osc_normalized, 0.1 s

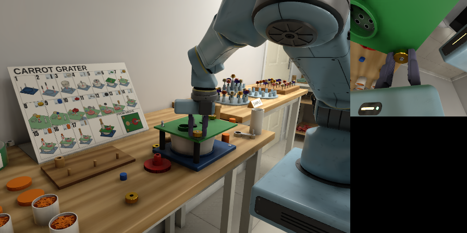R 349 180 108, 0 0 -100, -74 -67 -1, 25. Camera -3 692 328, 64 -72 -28, -75 -67 2

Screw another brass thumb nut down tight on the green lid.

[-0.004, 0.003, 0.000, 0.006, -0.001, -0.077, 0.52]
